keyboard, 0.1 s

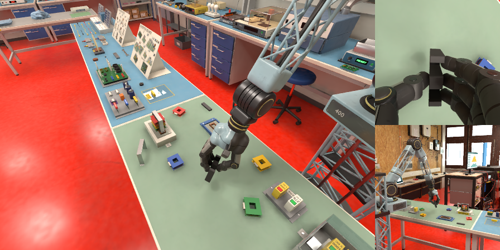R 79 547 385, -32 95 -7, -86 -26 43, 14, tips 0 -23 175, 30 13 178, 0 14 178, -30 14 178. Base. Camera 653, -2 68 73, 100 3 0

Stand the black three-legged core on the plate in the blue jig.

> d5 r2 w25 i2 q5 x14
